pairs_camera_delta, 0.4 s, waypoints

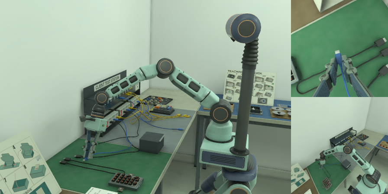R -277 278 1413, -22 97 -6, -85 -16 50, 15. Base. Camera 1536, 2 -96 -27

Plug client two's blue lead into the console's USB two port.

position x=+36 y=-94 z=+109 rotation rx=-0.6 ry=+16.3 rz=+4.2 grip=-15 | base forward=+0 left=+0 turn_left=+0.0
